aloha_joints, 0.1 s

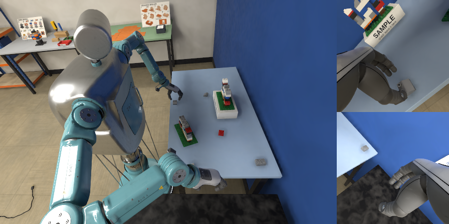R joints 48 79 -46 119 64 -60 32, 453 -360 290, 0 0 -100, 99 15 0, 47, tips 15 16 124, 21 78 125, 4 78 125. L joints 10 85 -66 117 -13 -31 98, 296 400 52, 0 0 -100, -100 2 0, 48, tips 15 -15 124, 21 -78 125, 4 -79 125. Torso joints 396. Base. Camera 402 -613 926, -12 70 -70, 99 6 -11
[0.166, 1.475, -1.143, 2.034, -0.234, -0.543, 1.710, 0.50, 0.015, -0.015, 0.124, 0.021, -0.078, 0.125, 0.004, -0.079, 0.125, 0.845, 1.387, -0.809, 2.078, 1.114, -1.048, 0.566, 0.49, 0.015, 0.016, 0.124, 0.021, 0.078, 0.125, 0.004, 0.078, 0.125, 0.396, 0.000, 0.000, 0.000]

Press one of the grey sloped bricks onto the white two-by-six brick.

[0.157, 1.473, -1.146, 2.025, -0.255, -0.533, 1.725, 0.50, 0.015, -0.015, 0.124, 0.021, -0.078, 0.125, 0.004, -0.079, 0.125, 0.846, 1.386, -0.809, 2.079, 1.114, -1.049, 0.567, 0.50, 0.015, 0.016, 0.124, 0.021, 0.078, 0.125, 0.004, 0.078, 0.125, 0.396, 0.000, 0.000, 0.000]
